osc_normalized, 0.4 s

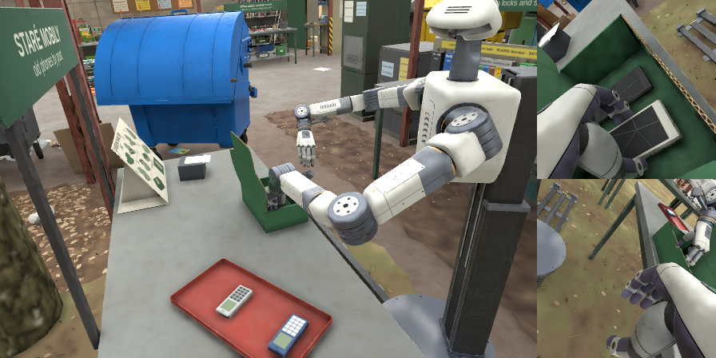R 509 -356 851, -3 14 -99, -22 96 14, 52, tips 15 13 124, 21 80 125, 4 80 126, -13 80 121, -28 83 109. L 593 25 824, 1 -2 -100, -56 83 -2, 52, tips 15 -12 125, 24 -78 125, 6 -79 125, -10 -42 56, -22 -42 51. Base. Camera 367 1088 1499, 20 -87 -45, -98 -20 -6

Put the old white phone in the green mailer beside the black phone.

[0.000, 0.000, 0.000, 0.000, 0.000, 0.000, -0.09, 0.000, 0.000, 0.000, 0.000, 0.000, 0.000, 0.000, 0.000, 0.000, 0.000, 0.000, 0.000, 0.000, 0.000, 0.000, 0.004, -0.001, -0.015, 0.000, 0.000, 0.000, -0.27, -0.011, 0.210, 0.031, 0.009, -0.130, 0.012, 0.002, -0.124, 0.020, 0.000, 0.012, 0.000, 0.000, 0.000, 0.000, 0.000, 0.000, 0.000]
